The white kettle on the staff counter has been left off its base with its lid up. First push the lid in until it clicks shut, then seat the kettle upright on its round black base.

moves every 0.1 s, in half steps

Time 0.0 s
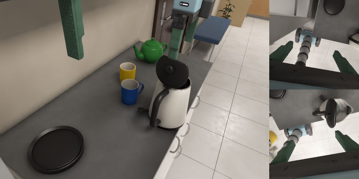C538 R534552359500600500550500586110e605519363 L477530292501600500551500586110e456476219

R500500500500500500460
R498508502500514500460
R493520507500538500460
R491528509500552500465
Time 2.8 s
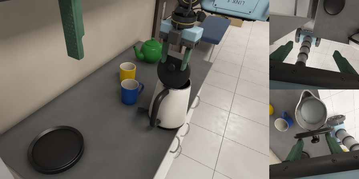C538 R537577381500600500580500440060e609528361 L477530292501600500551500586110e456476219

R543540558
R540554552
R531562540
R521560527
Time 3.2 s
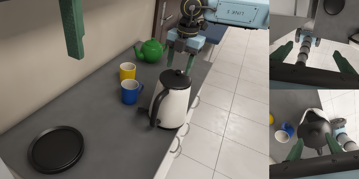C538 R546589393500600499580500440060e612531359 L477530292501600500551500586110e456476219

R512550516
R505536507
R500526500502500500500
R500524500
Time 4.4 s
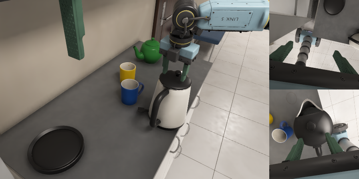C538 R540591385509599512580500440060e609528361 L477530291500600500551500586110e456476219

R440514421531500476500
R440518421531502476500
R443516424529502480500
R466508451518500488500
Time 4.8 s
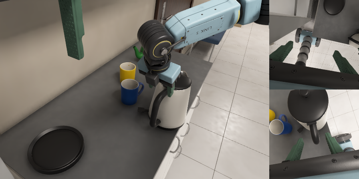C538 R528594369525591533580500440060e585521369 L476530292501600500551500586110e456476220

R488502482
hold
hold
hold
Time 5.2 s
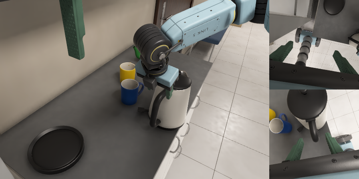C538 R528594368525591534580500440060e581520370 L477530292500600500551500586110e456476219

hold
R498500500
R500500502
hold
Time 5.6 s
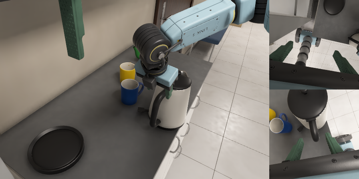C538 R527594368525591534580500440060e581520370 L477530292501600500551500586110e456476219

hold
hold
R512538516500500500480
R524578531e512534500
R529594538e514542500 Le500504500
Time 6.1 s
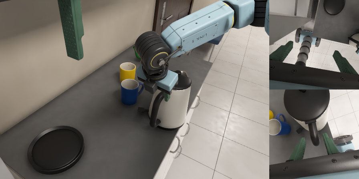C538 R530602371525591534580500440040e582524370 L476530291501600500551500586110e456476219

R528584536500500500500e512538498 Le498502500
R519560527
R512534516
R505514507
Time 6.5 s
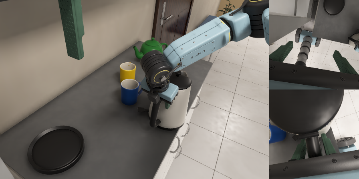C538 R534615377525591534580500440040e584529369 L476530292501600500551500586110e456476219

hold
hold
R500500502500500500460
hold
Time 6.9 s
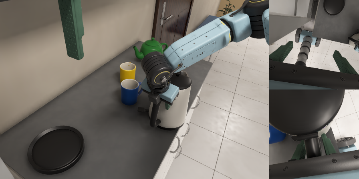C538 R534616377525591534580500440034e584529369 L476530291501600500551500586110e456476219

hold
hold
hold
hold
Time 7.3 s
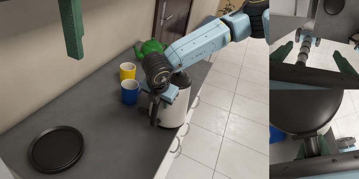C538 R534616377525591534580500440024e584529369 L476530291501600500551500586110e456476219

R500486502
R500468502
R500434500
R498412500
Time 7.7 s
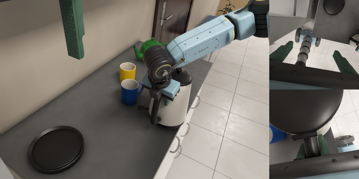C538 R534611378524592531580500440024e588528369 L477530292501600500551500586110e456476220

R496426497
R496462497
hold
hold
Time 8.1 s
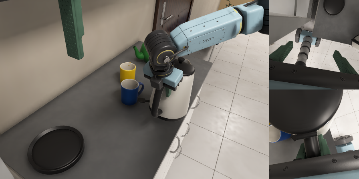C538 R534602377524592532580500440024e591527368 L476530292501600500551500586110e456476219

hold
R500492498507500495500
R491488491509492495500
R475482475507478495500
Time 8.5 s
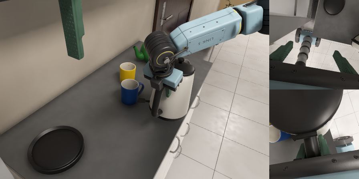C538 R534602377524591533581500442024e590527368 L477530292501600500551500586110e456476219

R461478461504466497500
R457478458504464499500
R459480460504464499500
R461482463504464499500
